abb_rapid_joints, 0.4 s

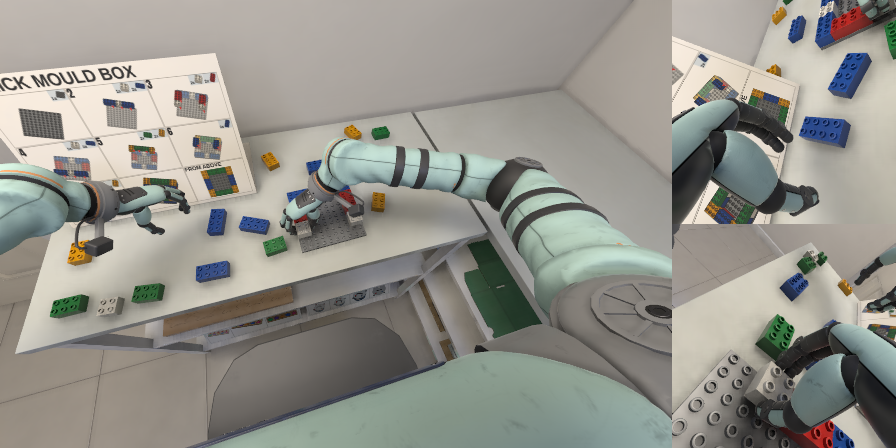R joints 58 45 -60 107 100 -66 -9, 412 -34 28, -4 2 -100, -1 100 2, 26, tips 13 19 104, 20 57 105, 6 58 104. L joints 41 72 -39 119 88 -62 24, 464 221 87, 0 0 -100, -70 71 0, 46, tips 13 -10 104, 20 -69 105, 6 -69 106. Torso joints 224. Base. Head -15 53. Camera 139 -19 529, 46 -16 -87, -26 -96 4
T_ROB_R: MoveAbsJ [58.1,45.0,-60.3,106.8,100.5,-66.2,-9.1], vmax, fine, tool0;
T_ROB_R: g_MoveTo 25.7;
T_ROB_R: Set_thumb [12.6,19.1,104.0];
T_ROB_R: Set_index [19.5,57.1,104.8];
T_ROB_R: Set_middle [6.3,57.6,104.4];
T_ROB_L: MoveAbsJ [41.5,72.5,-38.7,119.3,88.1,-62.5,23.8], vmax, fine, tool0;
T_ROB_L: g_MoveTo 46.4;
T_ROB_L: Set_thumb [12.7,-10.0,104.2];
T_ROB_L: Set_index [19.7,-69.0,105.3];
T_ROB_L: Set_middle [5.5,-68.9,105.5];
Set_torso [223.6];
Set_base [0.0,0.0,0.0];
Set_head [-15.5,52.6];

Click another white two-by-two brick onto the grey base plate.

T_ROB_R: MoveAbsJ [57.8,44.6,-60.4,106.4,100.1,-65.9,-9.5], vmax, fine, tool0;
T_ROB_R: g_MoveTo 10.6;
T_ROB_R: Set_thumb [14.6,42.1,97.0];
T_ROB_R: Set_index [18.5,46.1,101.8];
T_ROB_R: Set_middle [5.3,47.6,100.4];
T_ROB_L: g_MoveTo 46.8;
T_ROB_L: Set_thumb [12.2,-9.4,104.2];
T_ROB_L: Set_index [19.7,-68.8,105.3];
T_ROB_L: Set_middle [5.5,-68.9,105.1];
Set_base [0.0,-0.1,0.0];
